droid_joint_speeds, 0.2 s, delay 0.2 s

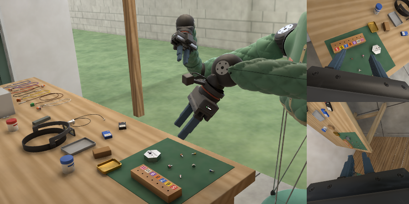R joints 59 33 -36 126 -93 81 -46, 629 0 229, 15 78 -61, -77 -30 -56, 24. L joints -7 97 15 124 -106 61 46, 680 522 161, 63 0 -78, 6 -100 5, 64. Torso joints 536. Camera 732 1359 568, 2 -93 -36, -100 0 -7

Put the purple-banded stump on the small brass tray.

[0.09, -0.07, -0.16, -0.09, -0.13, 0.07, -0.34, 0.79, -0.57, 0.60, 0.28, -0.15, 0.23, -0.16, 0.44, 0.42, 0.005]
